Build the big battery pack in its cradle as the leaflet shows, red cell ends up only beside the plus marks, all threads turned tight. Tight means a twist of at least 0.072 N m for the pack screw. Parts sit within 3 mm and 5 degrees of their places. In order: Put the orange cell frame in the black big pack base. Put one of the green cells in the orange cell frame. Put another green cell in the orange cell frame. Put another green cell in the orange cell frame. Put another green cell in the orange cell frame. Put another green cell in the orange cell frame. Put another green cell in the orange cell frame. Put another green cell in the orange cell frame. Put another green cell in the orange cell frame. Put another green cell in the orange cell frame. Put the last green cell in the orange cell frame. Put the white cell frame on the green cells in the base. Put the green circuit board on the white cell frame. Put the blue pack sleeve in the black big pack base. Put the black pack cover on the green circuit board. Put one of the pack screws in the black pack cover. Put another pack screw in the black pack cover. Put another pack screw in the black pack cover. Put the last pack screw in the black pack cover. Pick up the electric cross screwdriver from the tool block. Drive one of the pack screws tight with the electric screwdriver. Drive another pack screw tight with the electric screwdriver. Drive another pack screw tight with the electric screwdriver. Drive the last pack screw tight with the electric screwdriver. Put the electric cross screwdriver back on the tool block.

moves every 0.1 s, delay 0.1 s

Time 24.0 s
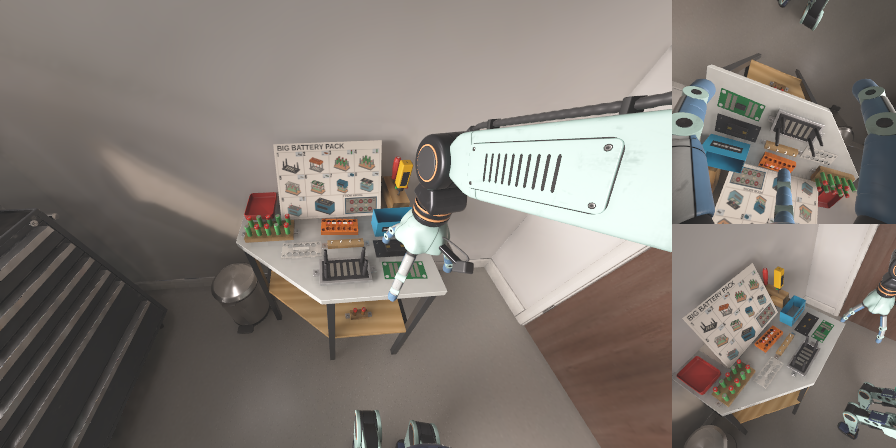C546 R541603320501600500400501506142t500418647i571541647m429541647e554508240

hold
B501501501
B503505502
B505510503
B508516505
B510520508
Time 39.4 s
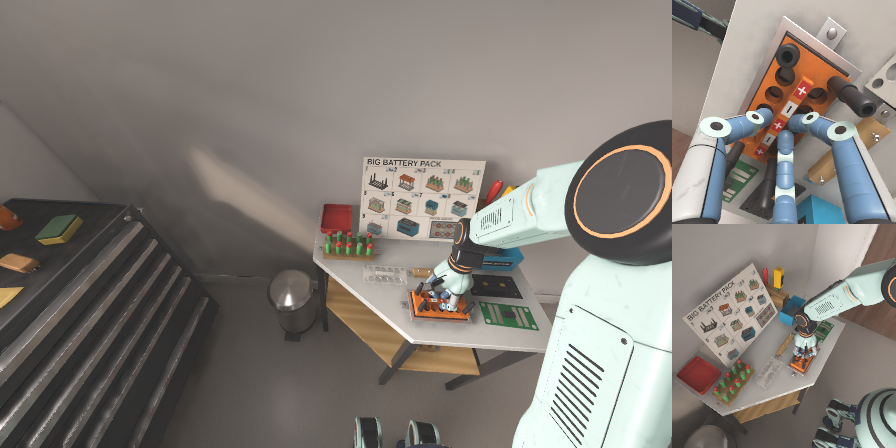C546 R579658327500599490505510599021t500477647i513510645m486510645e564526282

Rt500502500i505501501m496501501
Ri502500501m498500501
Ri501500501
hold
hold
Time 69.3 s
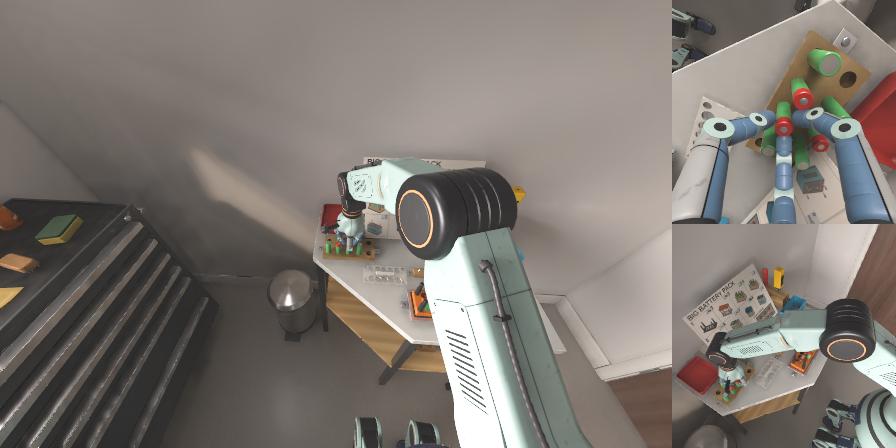C546 R514653375500600500506500600018t500483646i515509647m485509647e535548302

Rt500504500i495498500m504497500
Rt500499500i499500500m502499500
Rt500502498i495497497m504498497
Rt500506497i491495495m508495495
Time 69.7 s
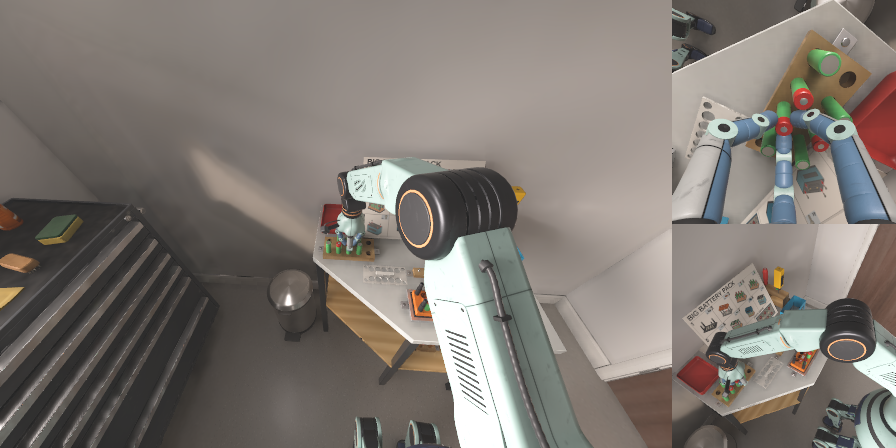C546 R514653375500600500506500600016t500483646i514508647m487508647e535548302

Rt500509496i489493493m511494494
hold
hold
R500489500i490494495
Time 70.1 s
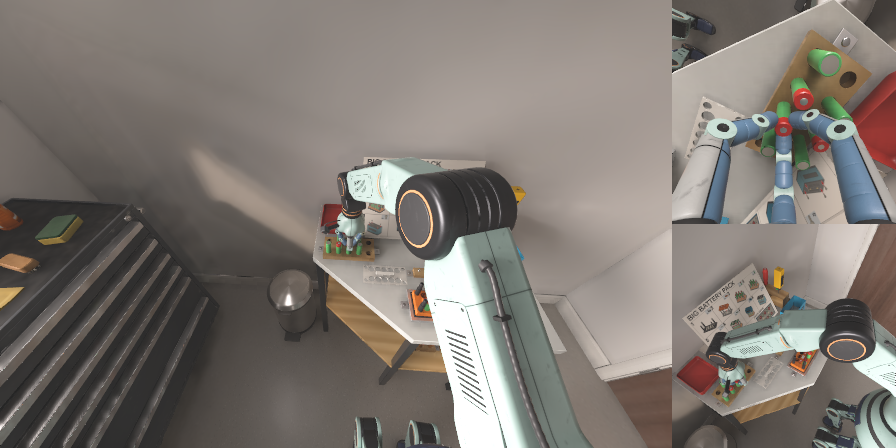C546 R514653375500600500506500600013t500485646i513507646m487507646e535548302

R500477500
R502464499500499500500
R506458496500498500500
R518462489500495500500
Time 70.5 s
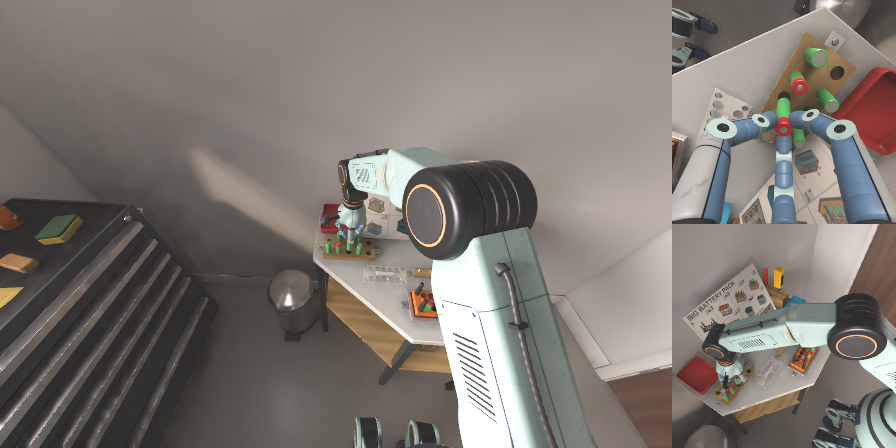C546 R515639374500600501505499600013t500485646i513507646m488507646e537541297

R530473483499491500500
R538486479499489500500
R542497476500488500500
R544504474500487500500
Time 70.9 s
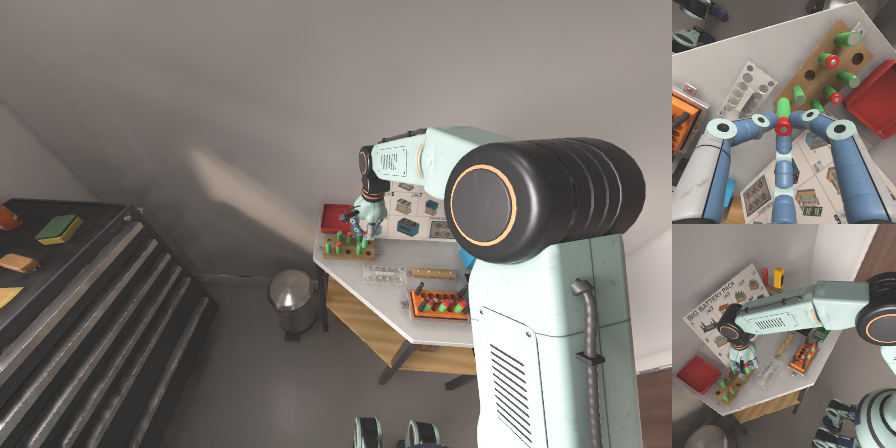C546 R531632365500600500489499599013t500485646i513507646m488507646e545530288

R544506474500487499500
R544507475500487499500
R543507475499487499500
R543507475499488499500
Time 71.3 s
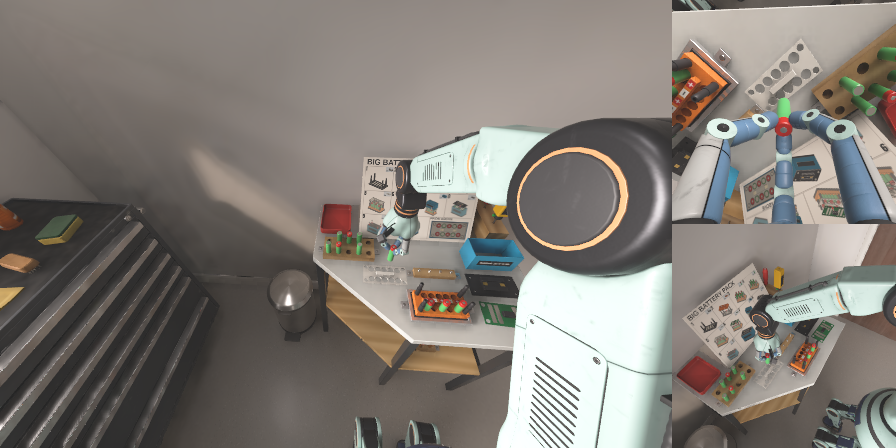C546 R550635353500600500469499595013t500485646i513507646m488507646e553524280

R544508475500488500500
R544507475500487500500
R544507474500487499500
R543507475500487499500
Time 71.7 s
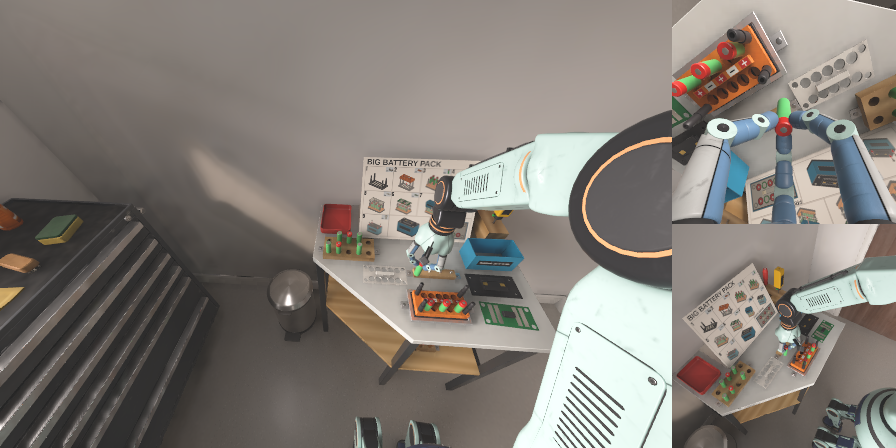C546 R570638342499600501451499587013t500485646i513507646m488507646e559521275

R542507476499487499500
R539507477499488499500
R535507480500490499500
R524507486500493499500
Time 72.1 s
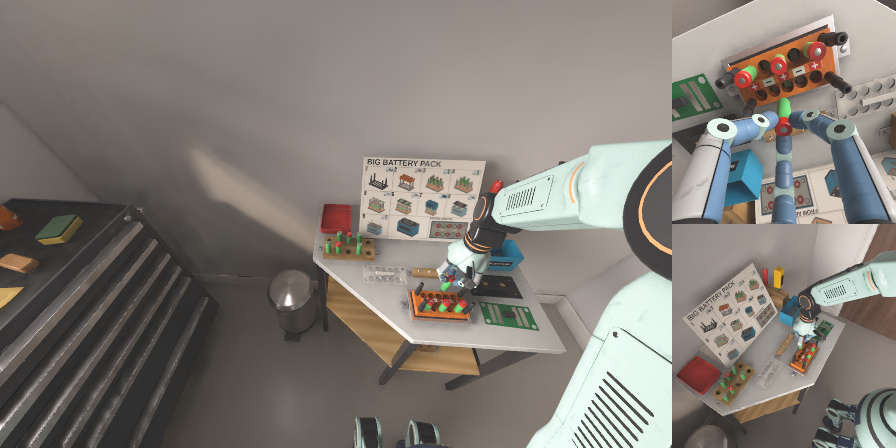C546 R587641332499600500436499577013t500485646i513507646m488507646e564520271

R513508492499496499500m509494495
R506505497
hold
R500500500
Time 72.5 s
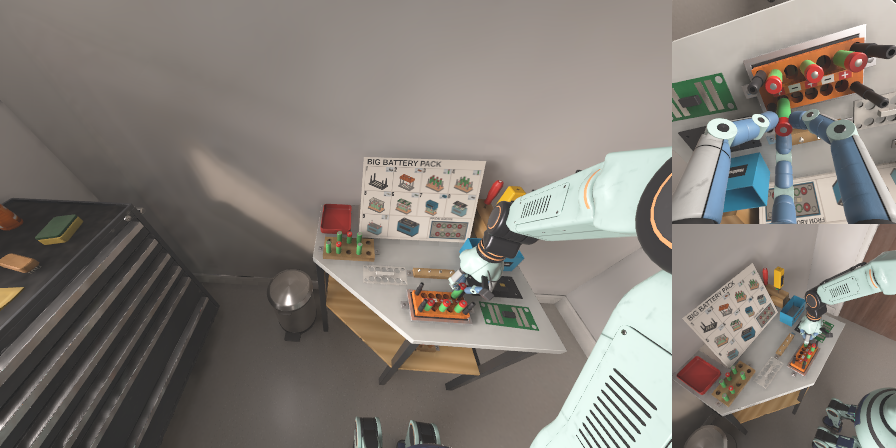C546 R591644329500600500434500575013t500485646i513507646m487507646e566520272

hold
hold
R500502500
R500504499
R500506499
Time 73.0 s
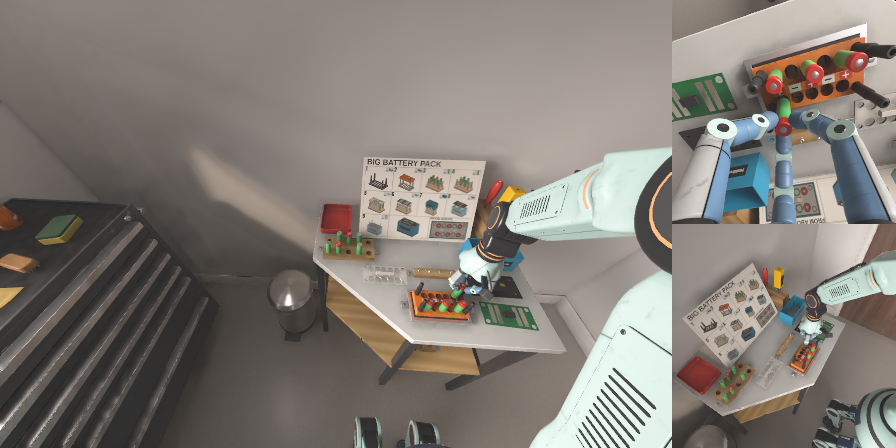C546 R591644329500600500434500575013t500485646i513507646m487507646e566520273

R500506500
R500505500
R500505500
R500506500
